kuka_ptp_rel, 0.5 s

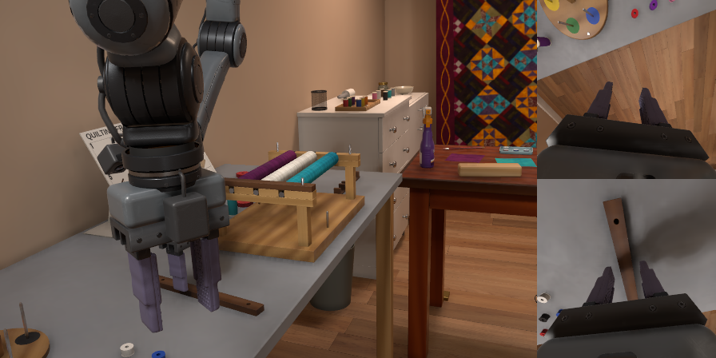R joints 3 13 -72 70 -14 -58 -57, 165 -17 833, -1 0 -100, -62 -78 0, 46. L joints -9 89 -63 116 -21 -26 -141, 129 448 1023, 0 0 -100, -87 -50 0, 48. Torso joints 747. Base. Camera 70 905 1262, -7 -96 -26, -99 8 -6

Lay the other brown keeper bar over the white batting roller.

R: PTP_REL {A1 0.83, A2 -1.97, A3 -1.34, A4 -5.25, A5 1.61, A6 2.70, A7 -0.50}
L: PTP_REL {A1 0.00, A2 -0.06, A3 0.00, A4 0.00, A5 -0.01, A6 -0.04, A7 0.00}
